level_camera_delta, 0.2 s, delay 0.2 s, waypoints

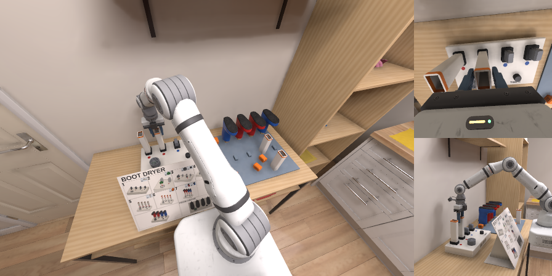R -294 596 589, 0 100 0, 96 0 29, 42. Base. Head -17 47. Camera 792, 0 73 68, 100 0 0

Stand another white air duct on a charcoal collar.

R506437500500500500500 B499500500
